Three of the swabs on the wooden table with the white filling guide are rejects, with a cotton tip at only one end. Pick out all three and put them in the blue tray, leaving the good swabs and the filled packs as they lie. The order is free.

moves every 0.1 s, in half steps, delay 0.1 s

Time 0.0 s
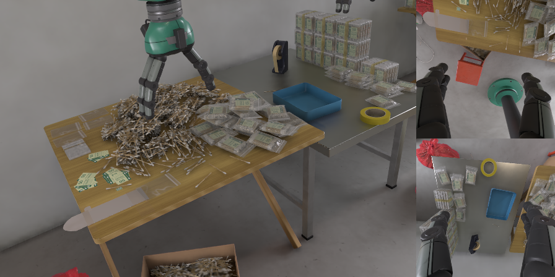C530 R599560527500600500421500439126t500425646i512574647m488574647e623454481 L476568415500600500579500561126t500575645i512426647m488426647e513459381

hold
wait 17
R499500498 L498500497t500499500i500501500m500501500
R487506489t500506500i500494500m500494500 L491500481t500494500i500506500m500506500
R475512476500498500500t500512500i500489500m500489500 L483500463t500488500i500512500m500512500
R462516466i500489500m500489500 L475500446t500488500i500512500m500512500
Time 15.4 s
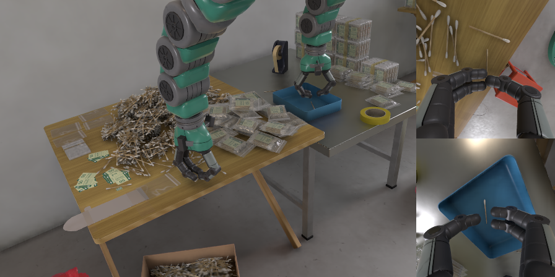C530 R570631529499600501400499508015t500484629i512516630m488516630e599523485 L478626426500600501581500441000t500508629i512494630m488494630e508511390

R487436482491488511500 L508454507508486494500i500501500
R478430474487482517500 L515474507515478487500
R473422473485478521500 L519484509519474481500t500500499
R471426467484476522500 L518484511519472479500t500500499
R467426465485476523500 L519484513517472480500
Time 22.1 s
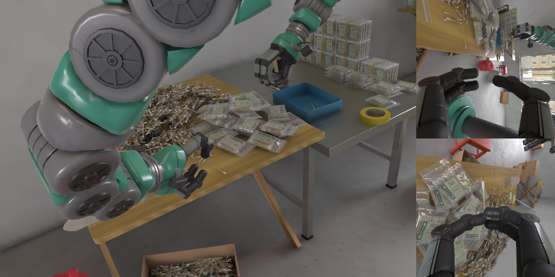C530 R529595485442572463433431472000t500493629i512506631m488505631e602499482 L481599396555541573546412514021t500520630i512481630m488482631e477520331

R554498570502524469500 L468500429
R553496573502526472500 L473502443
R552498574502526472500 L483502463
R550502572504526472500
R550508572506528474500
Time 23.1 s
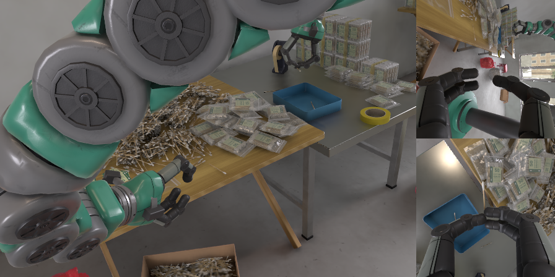C530 R555603520469595489405470509000t500493629i512506631m488505631e607497488 L476600385555541573546412514021t500520630i512481630m488482631e475522321

R536568546512530479500
R530572545512532479500
R527572540513530481500
R528572534513528483500
R521560529512524486500
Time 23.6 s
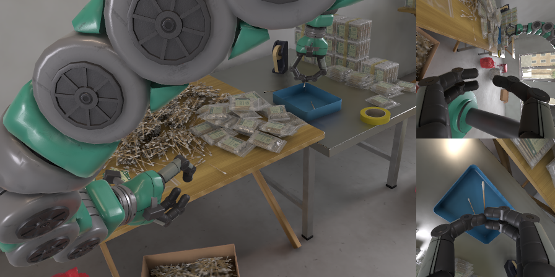C530 R564620532485599504407485533000t500493629i512506631m488505631e602513487 L476600385555541573546412514021t500520630i512481630m488482631e475522322

R519554523511522487500
R511536515509514491500
R505516506505506496500
hold
hold
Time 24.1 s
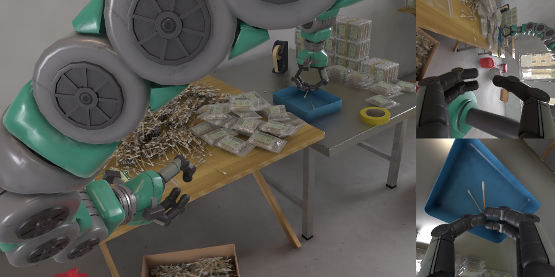C530 R567628536492599511410489543000t500493629i512506631m488505631e600522485 L476600385555541573546412514021t500520630i512481630m488482631e475522322

hold
hold
R498522501
R498544501
R499554498
R498546501
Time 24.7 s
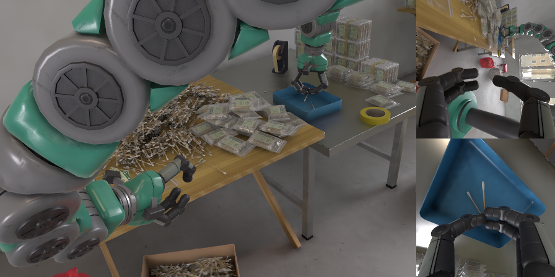C530 R567634536493599510410489543000t500493629i512506631m488505631e600531484 L476600385555541573546412514021t500520630i512481630m488482631e475522322

R502540499
R500526500i500499499
R499514498t500501500m500499500
Rt500499500i500501500m500501500
Rt500498500i500502500m500502500
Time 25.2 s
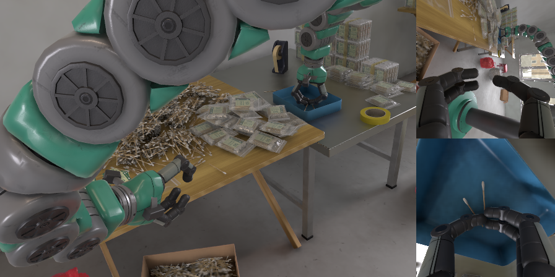C530 R567642536493599511410489543000t500493629i512506630m488505631e601539483 L476600385555541573546412514021t500520630i512481630m488482631e475522322

Rt500497500i500503500m500503500
Rt500494500i500507500m500507500
hold
Rt500496500m500505500
hold
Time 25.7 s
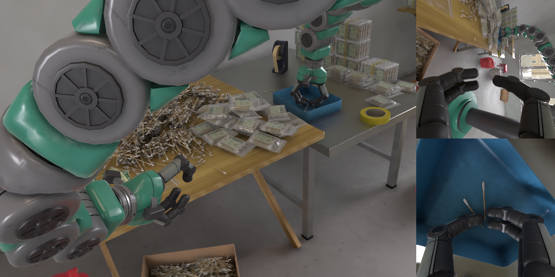C530 R567642536492599511410489542008t500487629i512512630m488512631e601539483 L476600385555541573546412514021t500520630i512481630m488482631e475522322

hold
hold
hold
hold
R500474500
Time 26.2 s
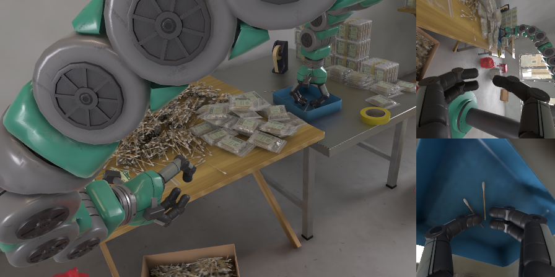C530 R567642536492599511410489542010t500486629i512513630m488513631e601539483 L476600385555541573546412514021t500520630i512481630m488482631e475522322

R499444498
R492418493500496500500
R488408487499492498500
R479400475498486497500
R471398464498480497500
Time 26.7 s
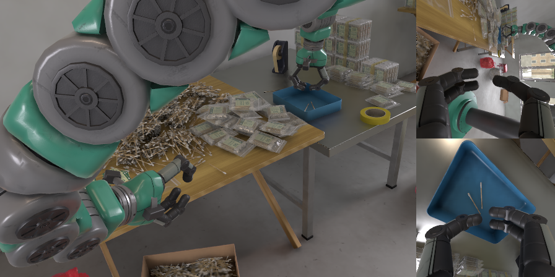C530 R565621533492599510408489537011t500486629i512513630m488513631e598513483 L476600385555541573546412514021t500520630i512481630m488482631e475522322

R464400454498476497500
R459408448498476497500
R452422438498476497500
R442436428498476497500
R437456420498476497500
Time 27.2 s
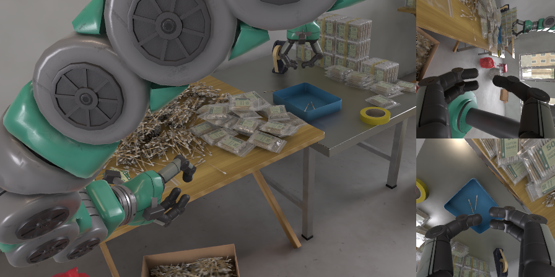C530 R553599517493599508402491517011t500486629i512513630m488513631e591490475 L476600385555541573546412514021t500520630i512481630m488482631e475522322

R433468415498476497500
R431486409498474497500
R431496409498474497500
R431500409499476498500
R431500409499476498500
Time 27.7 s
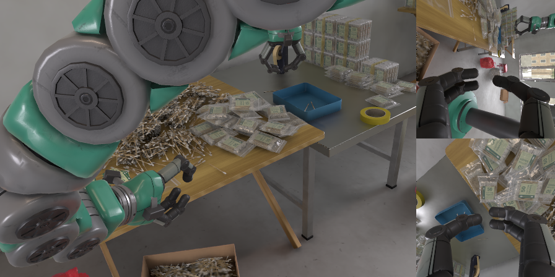C530 R535595494493600506400494494011t500486629i512513630m488513631e578485460 L476600385555541573546412514021t500520630i512481630m488482631e475522322

R430500408497476500500
R432500411497476500500
R433502408499476498500
R431502409499476498500
R429504410497476500500
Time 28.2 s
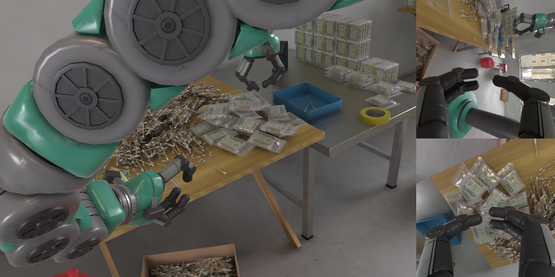C530 R515595467494600503405495470011t500486629i512513630m488513631e566487444 L476600385555541573546412514021t500520630i512481630m488482631e475522322

R431508412498476501500
R435522411498476501500
R436534416498476501500
R442554424498476501500
R450570432500476500500
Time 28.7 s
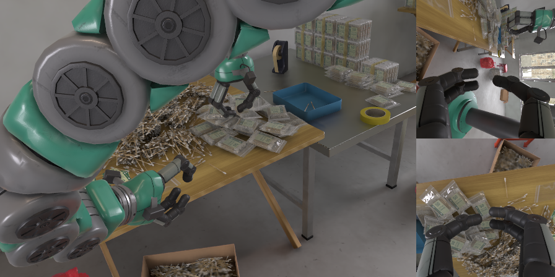C530 R500602447494600501412495452011t500486629i512513630m488513631e557500431 L476600385555541573546412514021t500520630i512481630m488482631e475522322

R461576447500480500500
R465570459498482501500
R475560469498484501500e483572473
R481548474500488503500e482546471
R488524484501494502500e487520479
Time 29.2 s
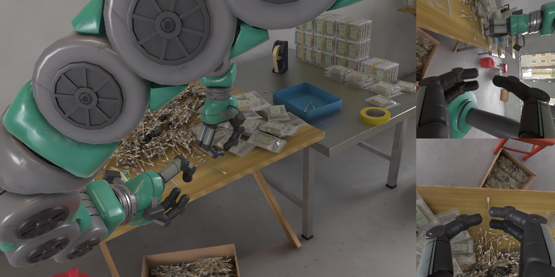C530 R492619436494600499421495439011t500486629i512513630m488513631e551522423 L476600385555541573546412514021t500520630i512481630m488482631e475522322

R496510495e497506492 L500500500
Re499498498
R501502502 L500500500
hold
hold
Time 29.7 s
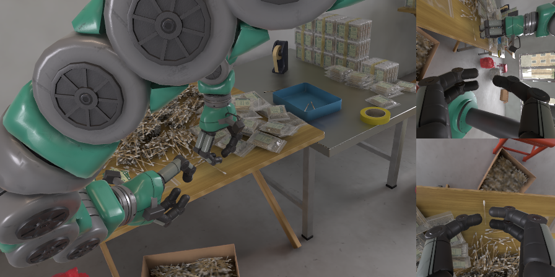C530 R491620435494600499422495438011t500486629i512513630m488513631e551523422 L476600385555541573546412514021t500520630i512481630m488482631e475522322

L500500500
R501500502
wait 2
R502520499e496514495
R500540500498502501500e495530489
R502548499e494540485
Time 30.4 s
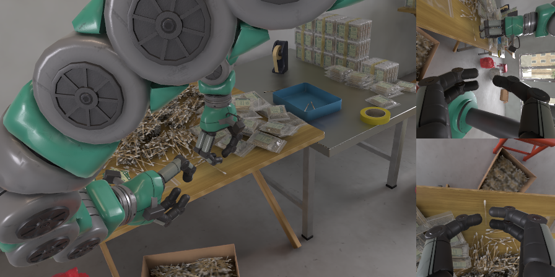C530 R492623435494600499421495438011t500486629i512513630m488513631e550526421 L476600385555541573546412514021t500520630i512481630m488482631e475522321

R500542500e497540485 L500500500
R498528501
R498518501
L500500500
hold
